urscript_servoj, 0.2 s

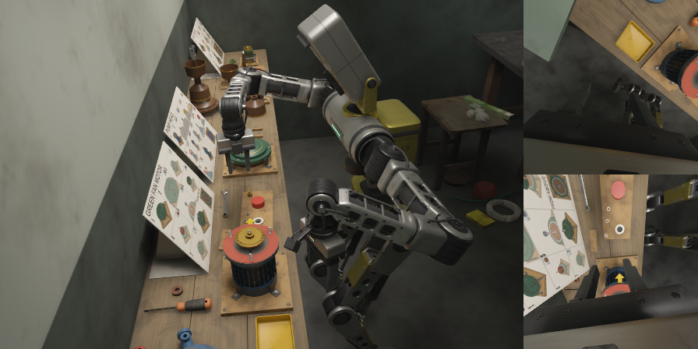R joints 105 17 -86 92 -76 98 -13, 420 -21 292, 0 0 -100, -100 2 0, 44. L joints 112 94 -85 111 98 -115 33, 300 459 302, 0 0 -100, 25 -97 0, 70. Torso joints 389. Base. Camera 508 1134 1064, -11 -81 -57, -98 19 -8
servoj([1.8242, 0.3044, -1.5013, 1.5994, -1.3229, 1.7032, -0.2330]) # right
rq_move(154) # right
servoj([1.9559, 1.6435, -1.4887, 1.9291, 1.7161, -2.0141, 0.5720]) # left
rq_move(93) # left
set_torso([0.389])
set_base([0.000, 0.000, 0.0000])

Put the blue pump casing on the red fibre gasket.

servoj([1.8240, 0.3028, -1.5015, 1.5979, -1.3228, 1.7036, -0.2335]) # right
servoj([1.9555, 1.6437, -1.4886, 1.9290, 1.7155, -2.0132, 0.5712]) # left
set_base([-0.002, 0.000, -0.1083])
